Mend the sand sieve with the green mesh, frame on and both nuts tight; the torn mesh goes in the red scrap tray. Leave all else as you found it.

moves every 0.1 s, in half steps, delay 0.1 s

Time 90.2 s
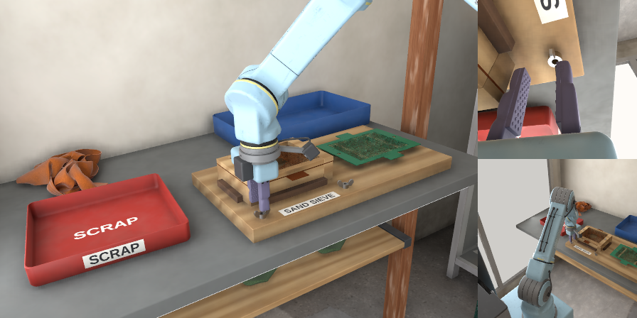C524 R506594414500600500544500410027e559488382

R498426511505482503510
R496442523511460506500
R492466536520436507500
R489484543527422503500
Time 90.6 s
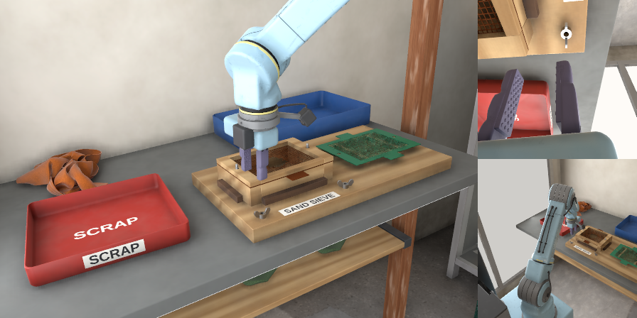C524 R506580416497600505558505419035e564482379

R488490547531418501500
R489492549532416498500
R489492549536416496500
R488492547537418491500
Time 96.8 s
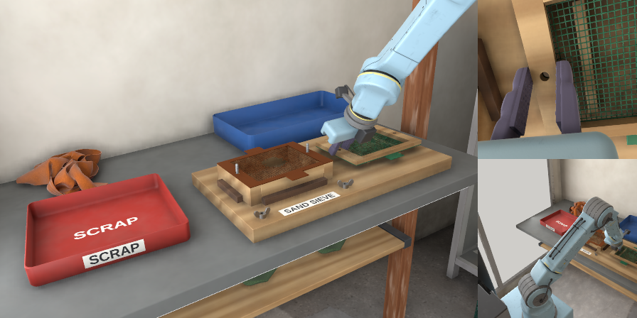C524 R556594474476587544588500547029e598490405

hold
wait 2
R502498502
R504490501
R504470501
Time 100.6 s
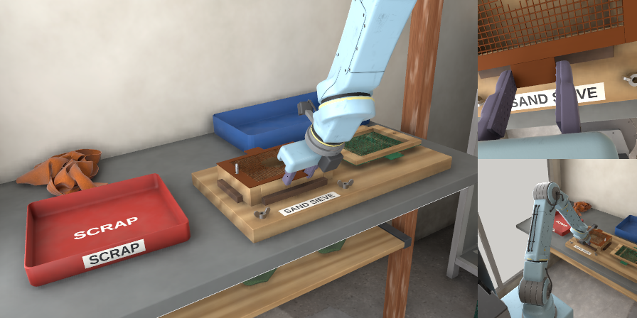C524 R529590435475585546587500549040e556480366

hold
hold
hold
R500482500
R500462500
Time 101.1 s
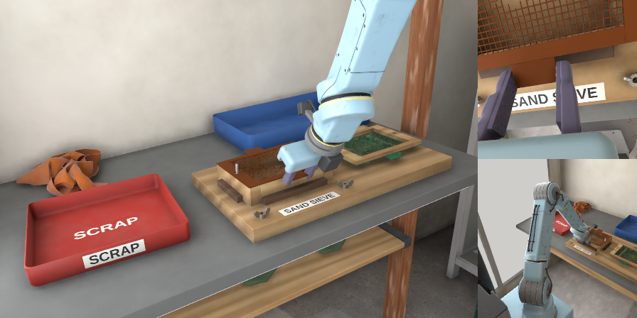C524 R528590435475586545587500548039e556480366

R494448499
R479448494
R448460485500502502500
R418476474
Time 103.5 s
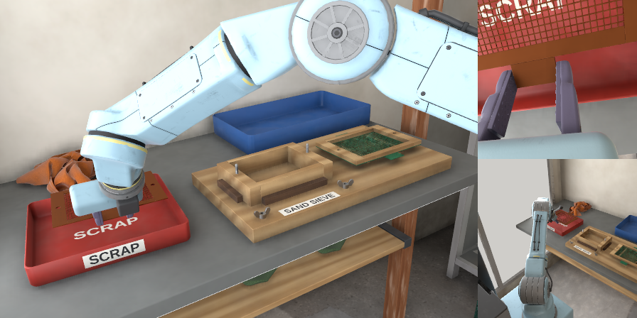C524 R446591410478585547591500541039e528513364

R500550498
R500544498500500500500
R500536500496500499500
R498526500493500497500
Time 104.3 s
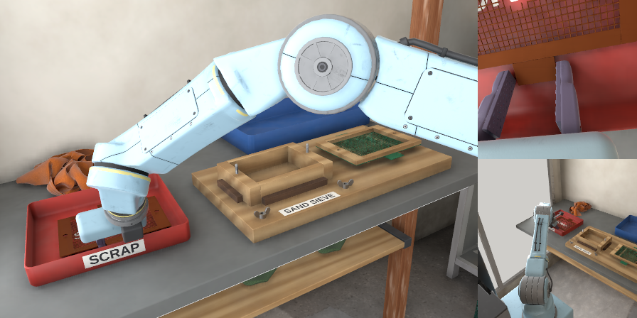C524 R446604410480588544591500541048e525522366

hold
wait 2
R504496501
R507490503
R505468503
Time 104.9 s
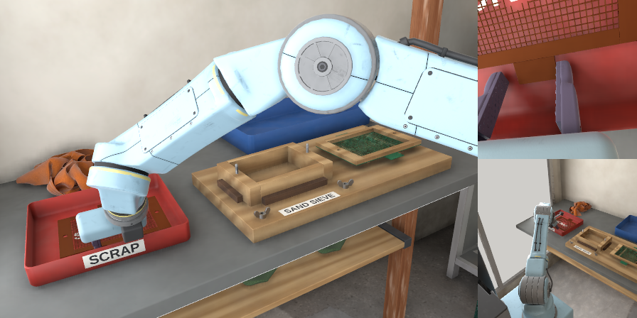C524 R446604410480588544591500541050e525521366

R500444500
R504420501
R513408504500500500504
R537420512
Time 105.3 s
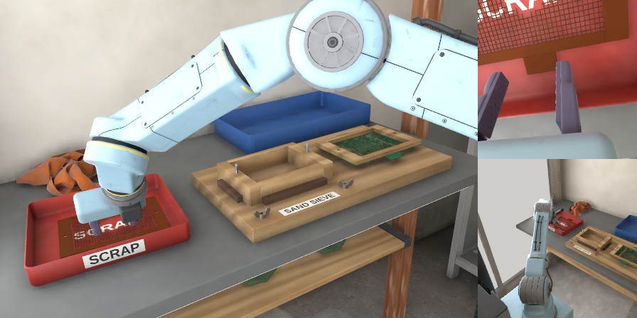C524 R447595410480588544591500541050e528514366

R559442520
R581472530500498500500
R596492535
R603500538
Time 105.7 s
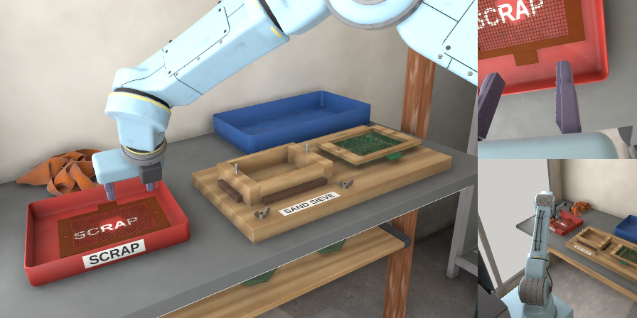C524 R459580414480587544591500542054e538499367

R602502536
R602502536500498498500
R602502536
R604502538
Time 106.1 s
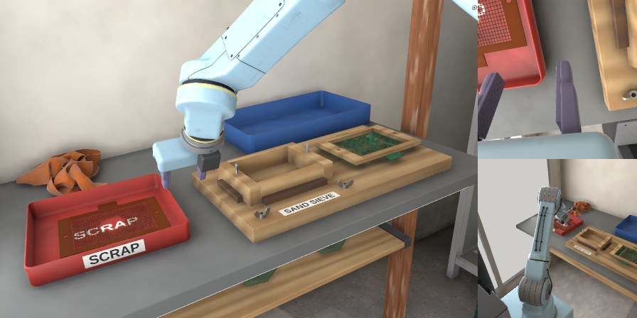C524 R481580421479588544590500543054e551487371

R602502536
R600502537498498500500
R600502537
R604502538
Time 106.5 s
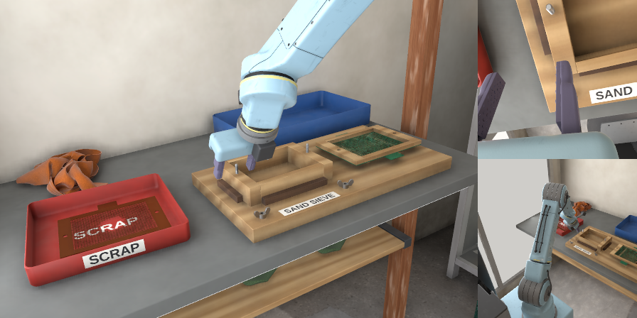C524 R503580429479588543590500544054e563479374

R602500536500498498500
R600500535
R604502536
R600502535500498500500
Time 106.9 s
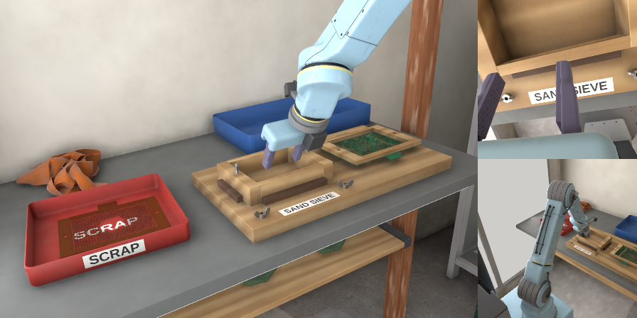C524 R526581437479588542589500545054e575474377

R600502537
R603502538
R600502537500498500500
R603502538
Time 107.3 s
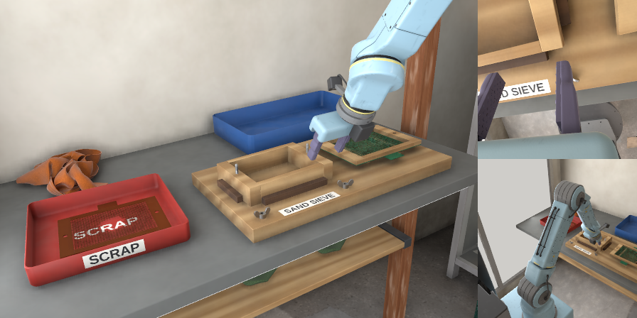C524 R548581444478588542589500546054e588472381

R601502541
R593506544498500500500e592510536
R586508547498498500500e595520540
R579510555e595528540
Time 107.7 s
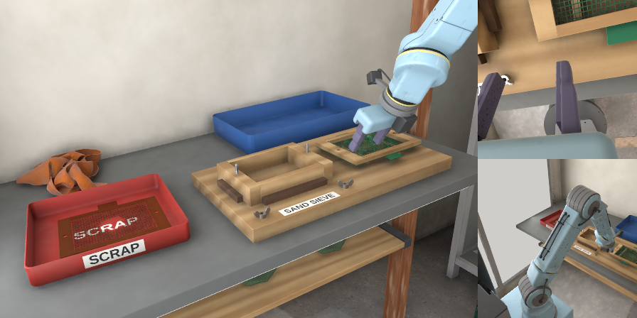C524 R569582453478588542588500547054e607473388

R574514560e593538540
R559512554
R542508541
R520504523
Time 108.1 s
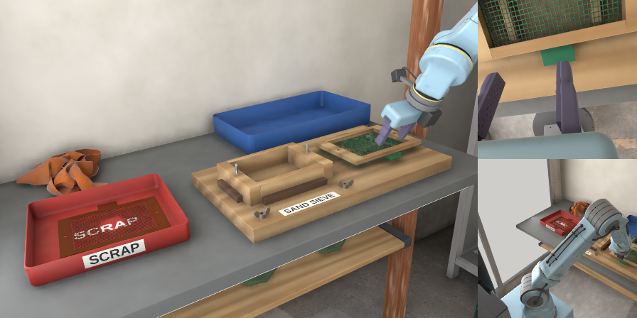C524 R584584463477588542588500547054e626480396

hold
hold
hold
R501516496500500498497
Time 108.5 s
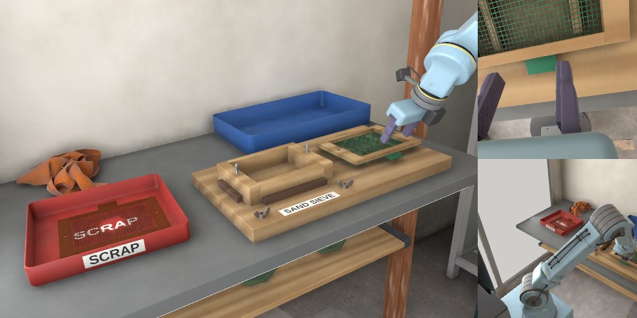C524 R588585467477588542588500547054e630482397

R501534492
R497544492500500500500
R497544496
R498538500
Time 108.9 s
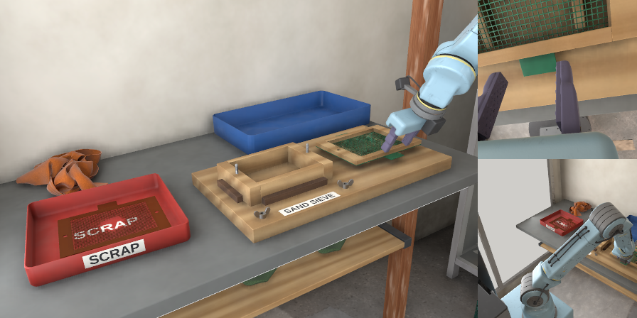C524 R588591466478588541588500547051e624483399

R497530505500500500497
R496516503
R496504499
hold
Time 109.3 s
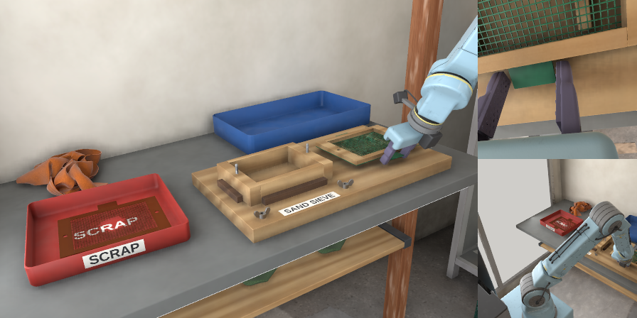C524 R587597467478588541588500547048e618485403

hold
hold
R500500500500500500460
R500500500500500500460
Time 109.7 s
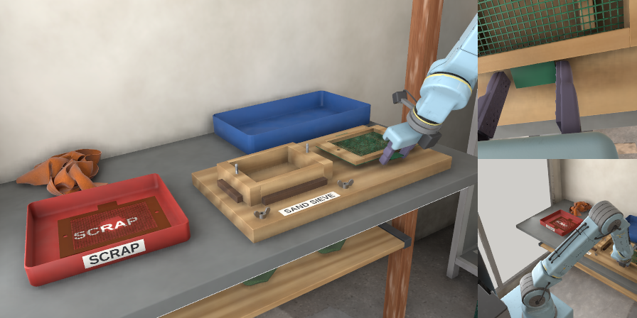C524 R587597466478588541588500547048e617485402

R500500500500500500460
R500500500500500500490
R500500500500500500490
R500500500500500500490
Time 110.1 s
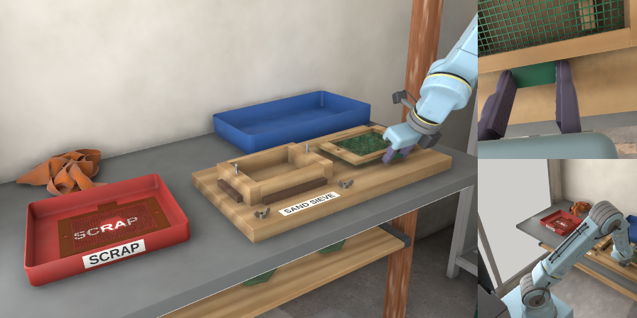C524 R587597466478588541588500547039e617485402

hold
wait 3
R500482500
R498462498
R496442499
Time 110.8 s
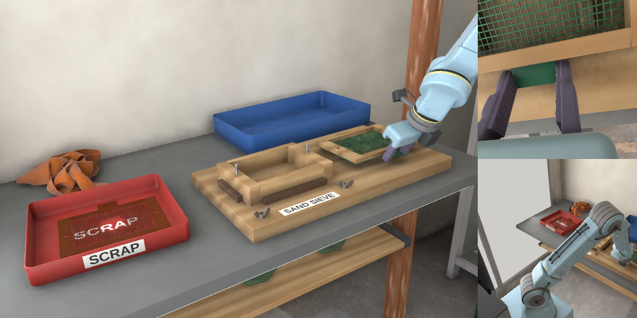C524 R587595466478588541588500547039e619485402

R491436496
R480442489
R463458484
R445476477
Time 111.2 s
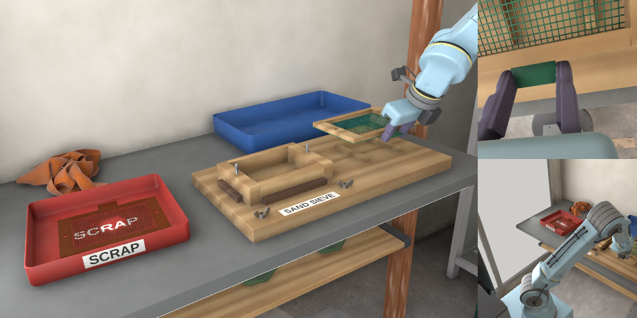C524 R583582465478588541588500547039e627480396

R438492473
R431498470
R429500468
R431500470502498502500
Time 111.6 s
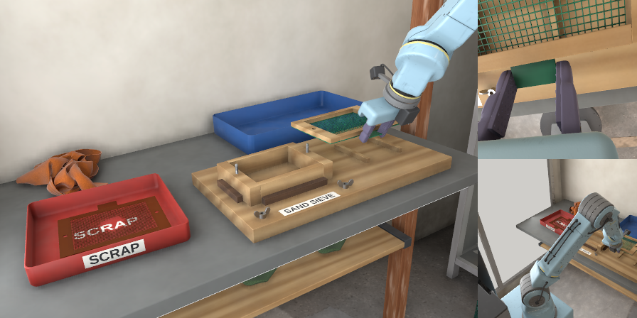C524 R571581460478588541588500547039e616476393

R431500470
R431500468
R433500469
R431500468
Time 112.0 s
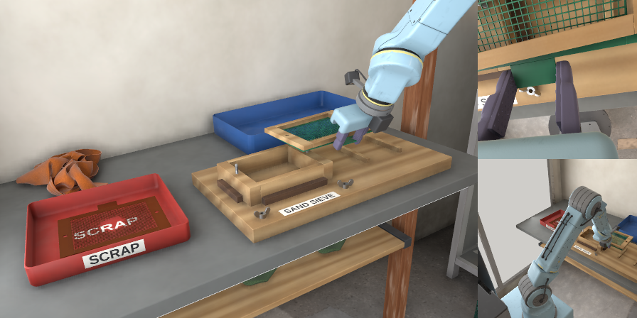C524 R556581453477588541588500548039e601475390

R433498469
R431498470502498500500e443500480
R432500472e446502481
R434500471e450504483
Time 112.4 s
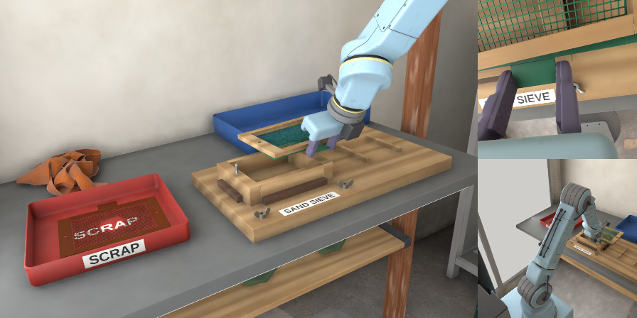C524 R541581446478588541588500548039e589474386

R440500472e458506483
R453500478500498502500e469506487
R467500486e480504491
R485498495e489502496
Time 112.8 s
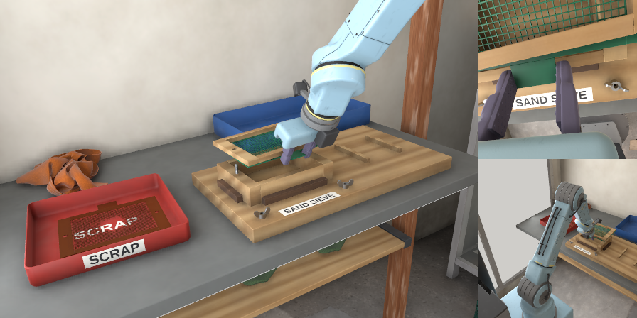C524 R528582441477588541587500549039e580476383

Re496500499
hold
hold
R504498491
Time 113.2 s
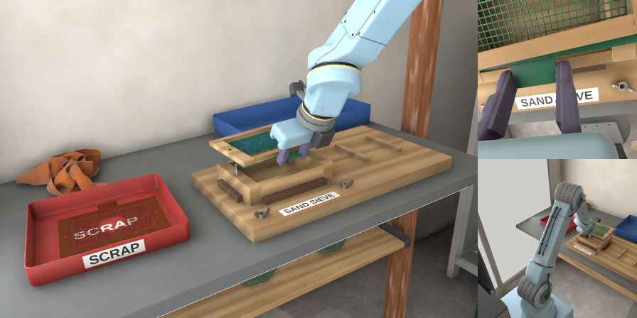C524 R526582440477588541587500549039e579476382

R511498482
R515498473
R519498468
R520496464
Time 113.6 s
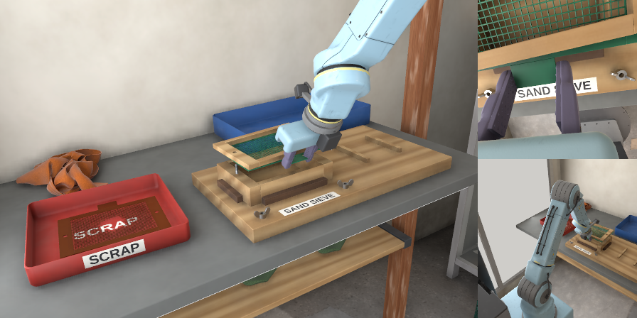C524 R529582435477588541587500549039e578474379

R522498463500502500500
R522500463
R522500463
R521498462
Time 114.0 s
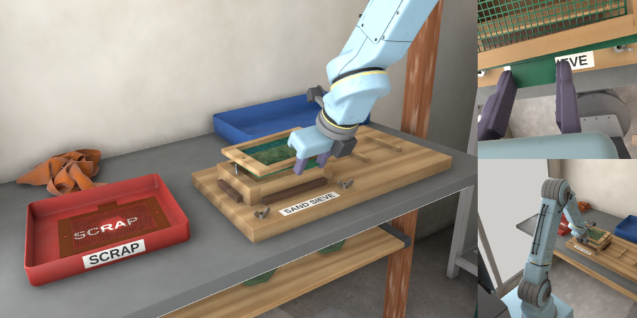C524 R534582427477588541587500549039e575470370

R519498462
R520500464
R519502468
R514510477
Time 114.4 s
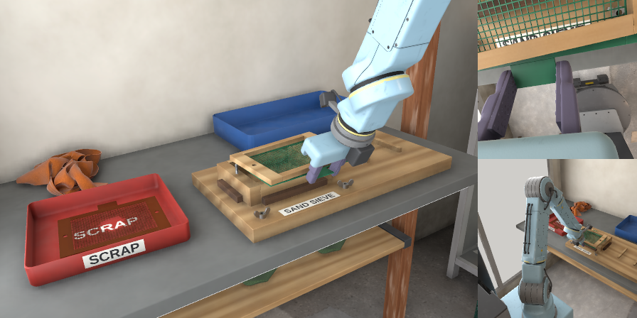C524 R538582419477588541587500549039e567469356

R508516488
R503522495
R500524502
R495516507
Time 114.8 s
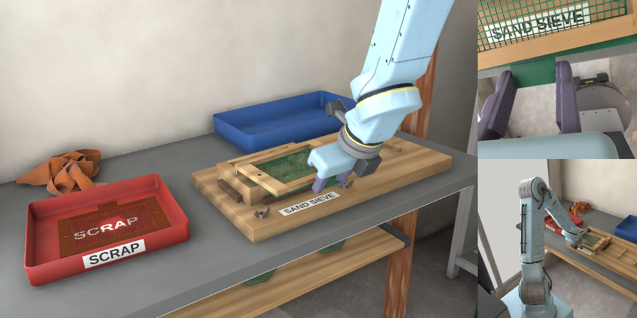C524 R540586416477588541587500549039e559472351

R494504511
R494498509
R493500507
R491500506
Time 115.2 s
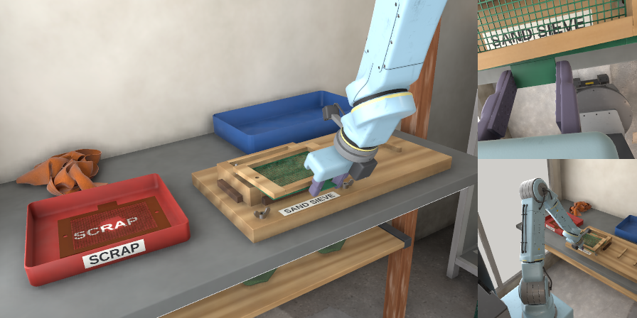C524 R538588418477588541587500548039e557474352

R493498505
R497496505502500502500
hold
hold
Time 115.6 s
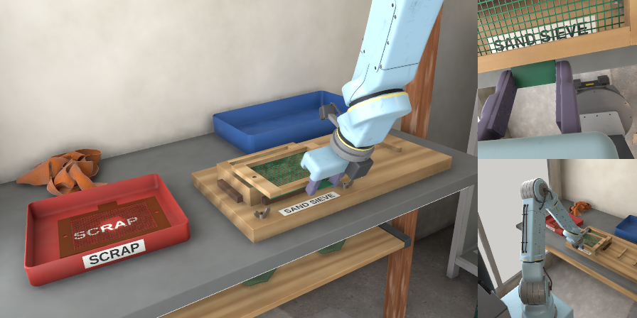C524 R537588419477588541587500549039e557474353

hold
R501492496
R503484493
R503476495
R500472500
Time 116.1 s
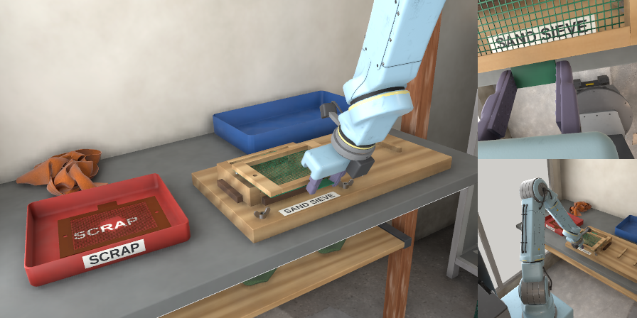C524 R538586418477588542587500549039e558473352

R494476509
R487484521
R483492531
R482496536
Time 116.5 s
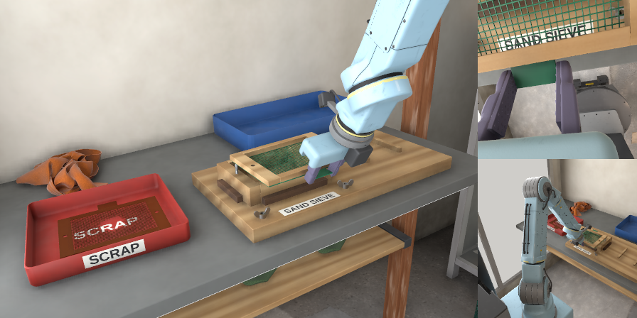C524 R536582420477588542587500549039e566469356

R479498538
R477498541
R477496541
R477496539
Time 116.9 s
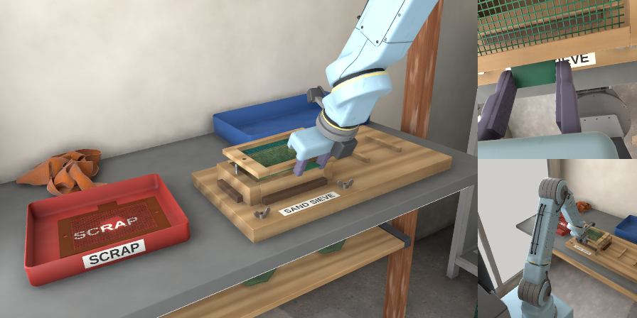C524 R533582427477588542588500548039e575471370

R476498537
R478500537
R483498530
R488498523
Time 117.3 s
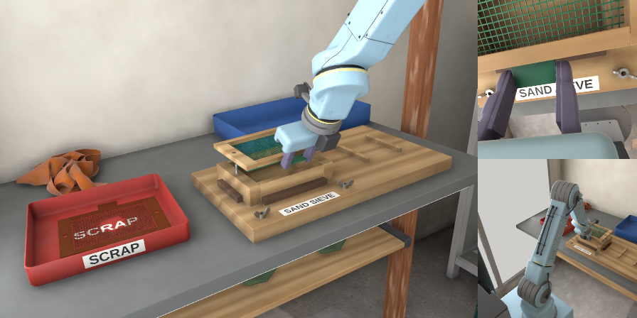C524 R528582437477588541587500549039e578474380

R492498512
hold
hold
R506500491
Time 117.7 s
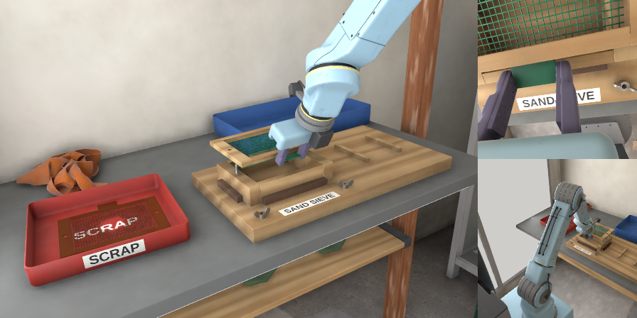C524 R526582440477588542587500548039e579476382

R511502482
R511502480
R509504482
R506504489
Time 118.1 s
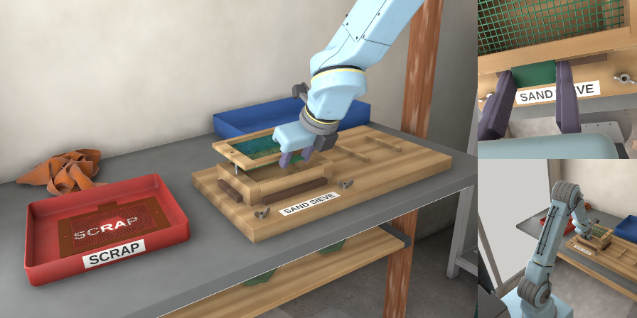C524 R528582437477588542587500549039e578475379

R503506495
R500506502
R498506500
R498504500
